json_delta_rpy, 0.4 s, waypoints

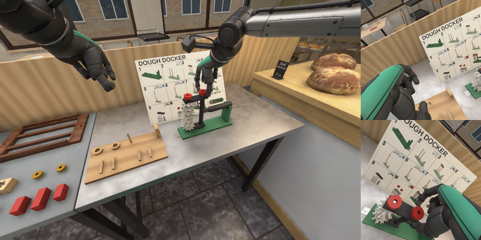R 653 15 193, 0 1 -100, 91 41 0, 17, tips 5 25 124, 26 70 125, 7 44 69, -10 42 62, -21 41 57. L 496 243 281, 13 -23 -96, -87 -50 0, 25, tips 16 -19 106, 16 -75 108, 7 -44 74, -10 -40 66, -21 -40 59. Base. Head 10 24. Camera 213 16 418, 75 16 -64, 17 -98 -5

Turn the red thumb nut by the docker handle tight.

{"right": {"position": {"x": 0.0, "y": 0.0, "z": -0.2}, "rotation": {"roll": 0.1, "pitch": 0.0, "yaw": -0.1}, "grip": 0.00, "thumb": {"thumb_x": -0.4, "thumb_y": 15.7, "thumb_z": -1.0}, "index": {"index_x": 1.4, "index_y": -15.5, "index_z": -2.1}, "middle": {"middle_x": 0.0, "middle_y": 0.0, "middle_z": 0.1}, "ring": {"ring_x": 0.0, "ring_y": 0.0, "ring_z": 0.1}, "little": {"little_x": 0.0, "little_y": 0.0, "little_z": -0.5}}, "left": {"position": {"x": 0.1, "y": -0.2, "z": -0.1}, "thumb": {"thumb_x": -0.1, "thumb_y": 0.0, "thumb_z": 0.0}, "middle": {"middle_x": 0.0, "middle_y": 0.0, "middle_z": 0.1}, "ring": {"ring_x": 0.0, "ring_y": 0.1, "ring_z": -0.1}, "little": {"little_x": -0.5, "little_y": -0.1, "little_z": -0.7}}, "base": {"forward": 0.0, "left": 0.1, "turn_left": 0.0}, "head": {"pan": -0.1, "tilt": 0.0}}
